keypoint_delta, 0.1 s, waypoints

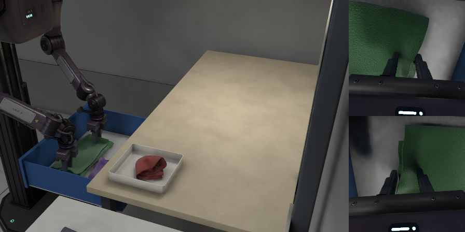R -465 1079 1402, -10 99 4, 20 -2 98, 39. L -375 1081 1633, -10 99 4, 36 0 93, 34. Base. Camera 1737, 0 50 86, 100 0 0

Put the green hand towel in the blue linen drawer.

R496496492497501483504501515 L504496509506501522490501479 B500500500
